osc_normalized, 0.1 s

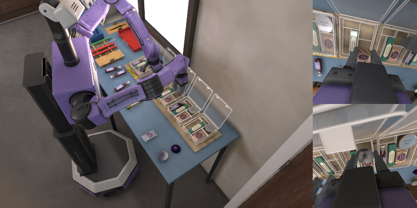R 566 -4 84, 0 0 -100, 31 -95 0, 52. L 471 120 103, 15 5 -99, 31 -95 0, 41. Base. Camera 216 -845 1186, 14 56 -81, 97 -26 -1

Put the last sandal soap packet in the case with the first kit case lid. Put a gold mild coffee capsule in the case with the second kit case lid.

[0.000, 0.000, 0.000, 0.000, 0.000, 0.000, 0.02, 0.000, 0.000, 0.000, 0.000, 0.000, 0.000, 0.25, 0.000, 0.000, 0.000]
